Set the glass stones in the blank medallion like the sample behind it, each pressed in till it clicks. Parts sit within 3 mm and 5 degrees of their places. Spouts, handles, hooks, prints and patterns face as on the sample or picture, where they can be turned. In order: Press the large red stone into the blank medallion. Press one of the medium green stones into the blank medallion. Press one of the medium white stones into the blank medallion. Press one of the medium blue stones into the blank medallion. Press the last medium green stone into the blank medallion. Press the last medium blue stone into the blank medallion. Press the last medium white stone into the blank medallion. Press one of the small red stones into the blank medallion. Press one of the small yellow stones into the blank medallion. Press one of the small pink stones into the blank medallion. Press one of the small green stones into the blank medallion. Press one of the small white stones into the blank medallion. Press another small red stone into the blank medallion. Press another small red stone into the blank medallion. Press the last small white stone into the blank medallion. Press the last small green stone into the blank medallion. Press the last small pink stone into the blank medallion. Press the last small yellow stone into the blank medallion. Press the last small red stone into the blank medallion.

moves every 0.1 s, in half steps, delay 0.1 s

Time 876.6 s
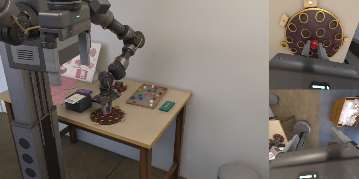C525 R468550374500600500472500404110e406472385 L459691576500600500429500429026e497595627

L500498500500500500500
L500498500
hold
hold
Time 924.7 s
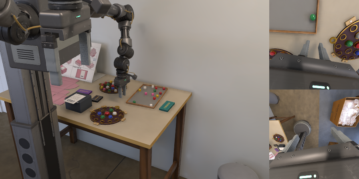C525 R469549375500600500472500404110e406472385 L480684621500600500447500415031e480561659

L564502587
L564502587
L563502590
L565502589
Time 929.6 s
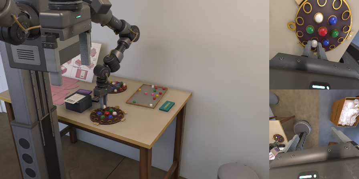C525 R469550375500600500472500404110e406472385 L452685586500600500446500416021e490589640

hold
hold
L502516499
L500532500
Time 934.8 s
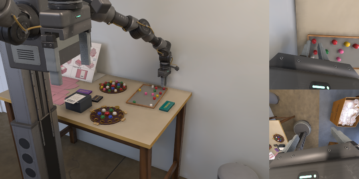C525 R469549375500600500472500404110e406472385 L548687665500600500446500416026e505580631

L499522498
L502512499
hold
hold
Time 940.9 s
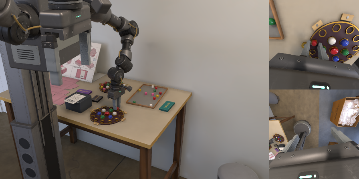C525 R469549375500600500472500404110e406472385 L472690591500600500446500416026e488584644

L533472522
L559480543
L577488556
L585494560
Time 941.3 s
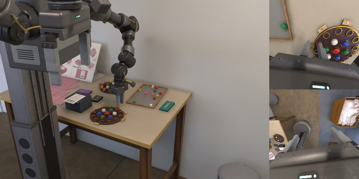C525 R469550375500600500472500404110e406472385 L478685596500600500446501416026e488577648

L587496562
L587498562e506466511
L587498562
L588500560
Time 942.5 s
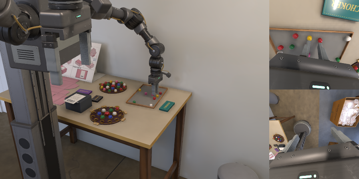C525 R469549375500600500472500404110e406472385 L532686634500600500446500416026e495568647

hold
L501500502
hold
hold
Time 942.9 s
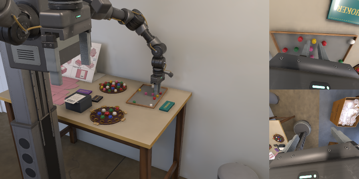C525 R469549375500600500472500404110e406472385 L535686636500600500446500416026e496569646

L500514500
L500528500
L499526498
L498514501
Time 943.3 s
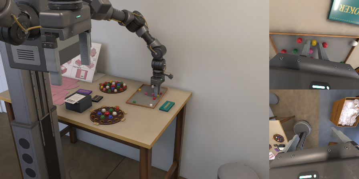C525 R469550375500600500472500404110e406472385 L535690636500600500446500416026e497571644

hold
hold
L500498500500500500474
hold
L500500500
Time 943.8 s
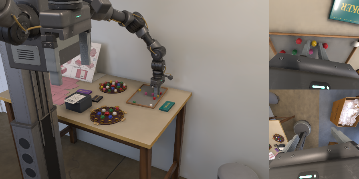C525 R469549375500600500472500404110e406472385 L535691636500600500446500416026e497572643

hold
hold
hold
L499476498
L495456494
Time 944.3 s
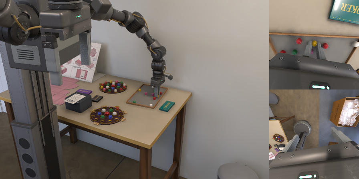C525 R469550375500600500472500404110e406472385 L535691636500600500446500416016e497572643

L472458474
L444474448
L430486433
L423492428e489490511
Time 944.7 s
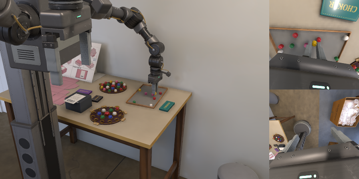C525 R469550375500600500472500404110e406472385 L529683630500600500446500416016e493566649

L421496425
L423498425
L421500425
L421502425
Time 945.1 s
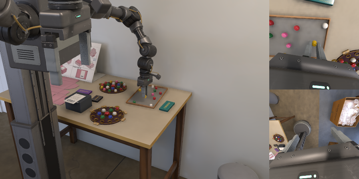C525 R469550375500600500472500404110e406472385 L512682614500600500446500416016e491566651

L422502427
L422504427
L422506427
L425506427
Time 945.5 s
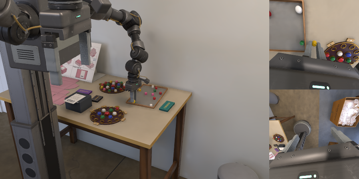C525 R469549375500600500472500404110e406472385 L494682598500600500446500416016e493573647

L435508437e521544458
L446508451
L467506468
L482506484
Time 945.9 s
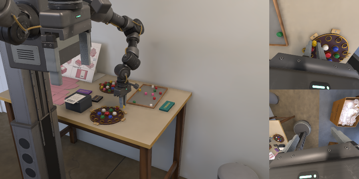C525 R469549375500600500472500404110e406472385 L480684584500600500446500416016e496582639

L492504493
hold
hold
hold
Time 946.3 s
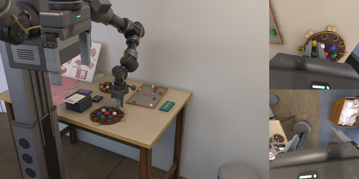C525 R469549375500600500472500404110e406472385 L477685582500600500446500416016e497585636

L501514502
L500530503
L500530500
L500522500
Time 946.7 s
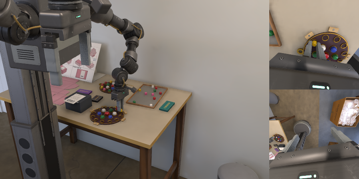C525 R469550375500600500472500404110e406472385 L477689582500600500446500416016e496586636

L500518500
L500516500
hold
hold
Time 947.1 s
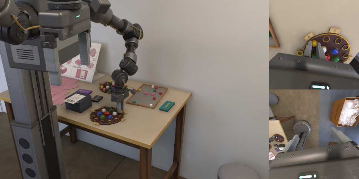C525 R468550374500600500472500404110e406472385 L478691582500600500446500416016e495587636

hold
L500508500
L500500500500500500510
hold
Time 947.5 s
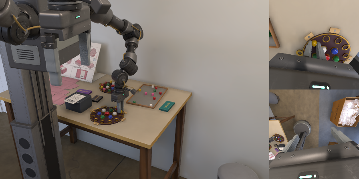C525 R469550375500600500472500404110e406472385 L478691582500600500446500416016e495587636

hold
hold
hold
hold
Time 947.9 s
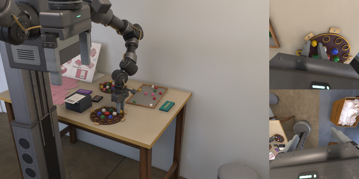C525 R469549375500600500472500404110e406472385 L478691582500600500446500416026e495588636

hold
L501482502
L505466506
L525468529
L546480555
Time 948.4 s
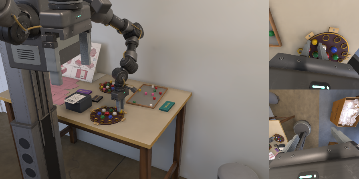C525 R469549375500600500472500404110e406472385 L478687583500600500446500416026e495585637

L561490574
L567494582
L567496582
L569496581
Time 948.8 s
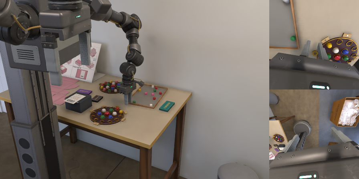C525 R469549375500600500472500404110e406472385 L490684597500600500446500416026e492574647

L567498582
L567500579
L569502581e501478507
L568504584
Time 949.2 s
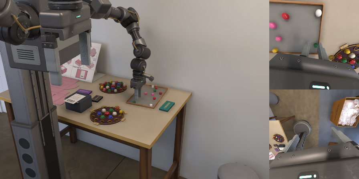C525 R469550375500600500472500404110e406472385 L505684615500600500446500416026e488567652

L568504584
L565506579
L558508567
L545508554
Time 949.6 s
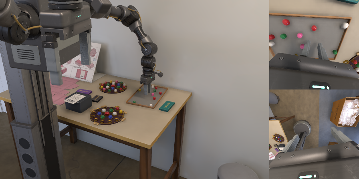C525 R469549375500600500472500404110e406472385 L520685633500600500446500416026e489565652

L528506536
L515504519
hold
hold
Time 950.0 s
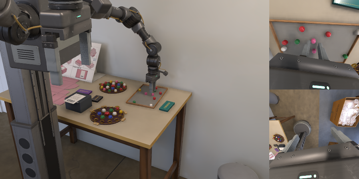C525 R469549375500600500472500404110e406472385 L528686641500600500446500416026e491566650

L500500500
hold
L500502500
L500516500
L500528500
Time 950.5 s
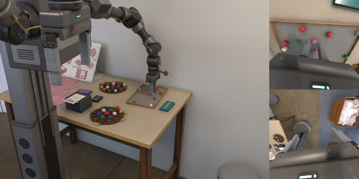C525 R469550375500600500472500404110e406472385 L528686642500600500446500416026e492567650

L499522498
L500512500
hold
hold
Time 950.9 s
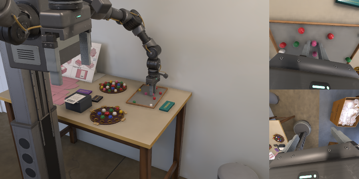C525 R469549375500600500472500404110e406472385 L528691642500600500446500416026e493570648

L499500498500500500474
hold
hold
hold
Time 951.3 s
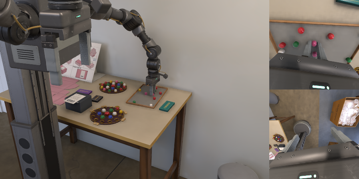C525 R469549375500600500472500404110e406472385 L528691642500600500446500416017e493570648

hold
hold
L500476500
L495454494
L478460469
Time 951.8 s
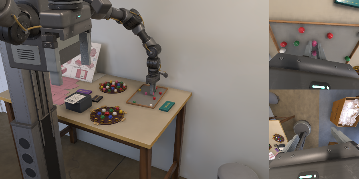C525 R469550375500600500472500404110e406472385 L528688642500600500446500416016e492569649

L459476441
L449488426
L443492418
L442496416e505502496
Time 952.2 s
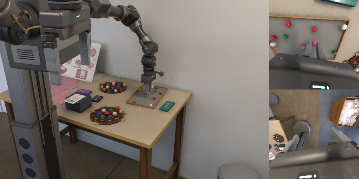C525 R469549375500600500472500404110e406472385 L518683629501600501446501416016e489564653

L440498415
L442498416
L440500417
L442500416
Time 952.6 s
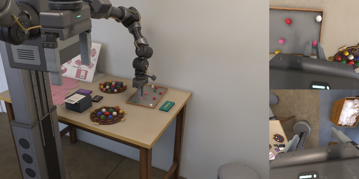C525 R469550375500600500472500404110e406472385 L505682610500600501446501416016e490566651

L440500415
L442502416
L442504416
L443506418e531550442
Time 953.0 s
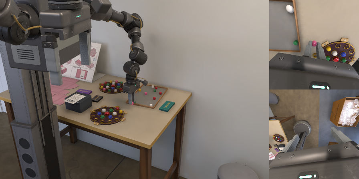C525 R469549375500600500472500404110e406472385 L492682592501600500446500416016e494574645

L444506419e532552434
L450508430e526550436
L458508444e520544444
L474506464
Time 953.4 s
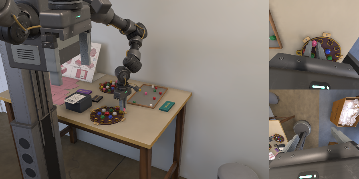C525 R469550375500600500472500404110e406472385 L481684575500600500446500416016e500586631

L485504481
hold
L499502498
hold
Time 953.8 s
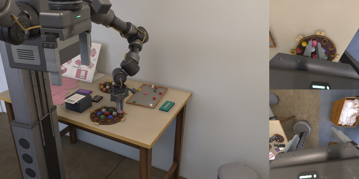C525 R469550375500600500472500404110e406472385 L478685572500600500446500416016e502590626

L500500500
L501502502
L501516502
L498528501
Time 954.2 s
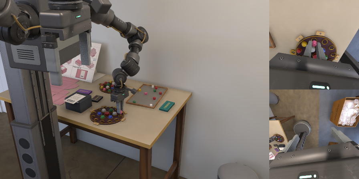C525 R469550375500600500472500404110e406472385 L478685571500600500446500416016e502590626

L500528500
L500524500
L500518500
L500514500
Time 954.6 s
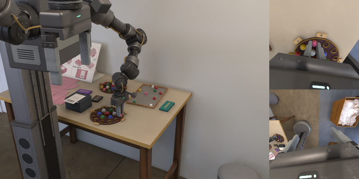C525 R469549375500600500472500404110e406472385 L478691572500600500446500416016e500593626

L500514500
hold
hold
L500508500
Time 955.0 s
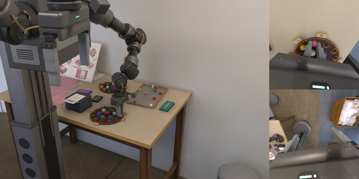C525 R468550374500600500472500404110e406472385 L478691572501600500446501416016e500593626

L500500500498498501510
hold
L500500500500500500500
hold
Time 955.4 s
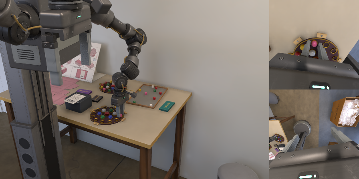C525 R469550375500600500472500404110e406472385 L478691572500600500447500415026e500593626

hold
L500498500
hold
hold
hold
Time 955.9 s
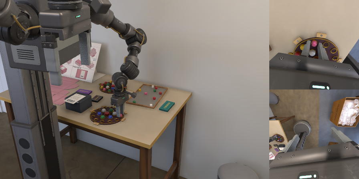C525 R469549375500600500472500404110e406472385 L478691572500600500447500415026e500593626

L500482500
L503466508
L522470534
L538482562
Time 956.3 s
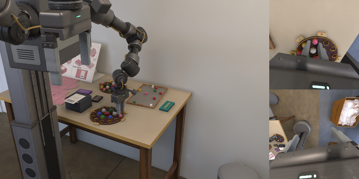C525 R469550375500600500472500404110e406472385 L479686573500600500446500416026e501591627

L550490580
L555494589
L556496591
L556496588
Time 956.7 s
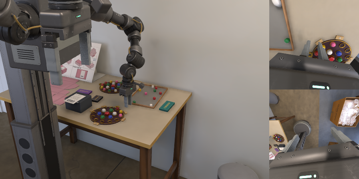C525 R469549375500600500472500404110e406472385 L490684591500600500447500415026e496579641

L558496590e480450539
L558498590
L556500588
L556502591
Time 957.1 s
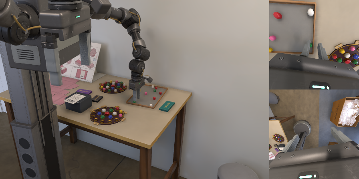C525 R469550375500600500472500404110e406472385 L503684610500600500447500416026e491568650

L557502592
L556500591
L556502588
L556504591
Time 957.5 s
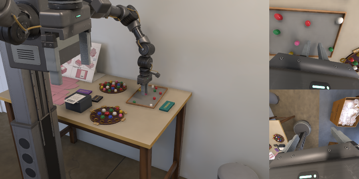C525 R469549375500600500472500404110e406472385 L515684630500600500447500415026e488564654

L555504589
L554504585
L548506574
L539508559
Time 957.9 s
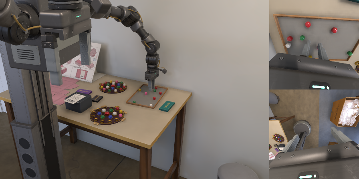C525 R469549375500600500472500404110e406472385 L527685649500600499447499415026e489565652

L524506540
L513504523
hold
hold
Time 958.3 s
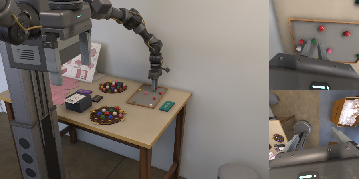C525 R469550375500600500472500404110e406472385 L532686656500600500447500415026e492568649

hold
L500514500
L500528500
L500526500
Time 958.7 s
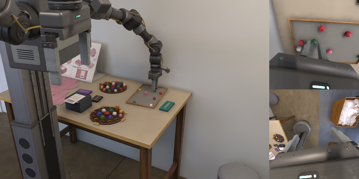C525 R469549375500600500472500404110e406472385 L532688656500600500447500415026e493570648

L500514500
L500504500
hold
L500498500500500500474
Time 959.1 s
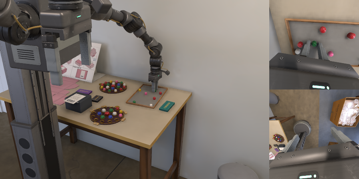C525 R469549375500600500472500404110e406472385 L532691657500600500447500415026e494573646

L500500500
hold
hold
hold
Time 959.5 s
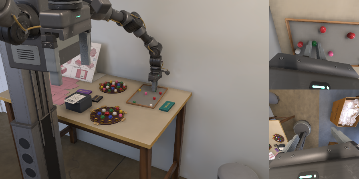C525 R469550375500600500472500404110e406472385 L532691657500600500447500415016e494573646

hold
L499476498
L497456492
L480458468
L461476437
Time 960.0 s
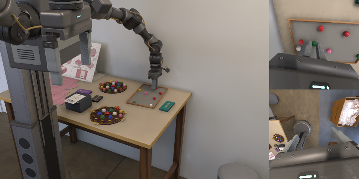C525 R469550375500600500472500404110e406472385 L531685655500600500447500415016e492568649

L450486420e483474521
L446494415
L447496410
L445498411
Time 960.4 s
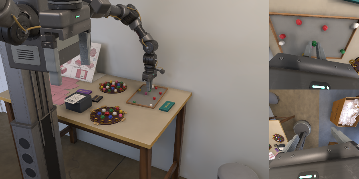C525 R469550375500600500472500404110e406472385 L520683638500600500447500415016e488563654

L444498409
L444498409
L444498409
L446500412
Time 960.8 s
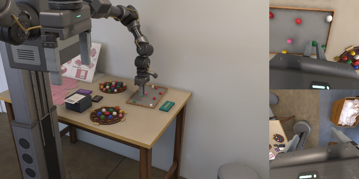C525 R469549375500600500472500404110e406472385 L508682618500600500447500415016e488564654

L445502411e525528473
L445502411
L445502411
L442502410
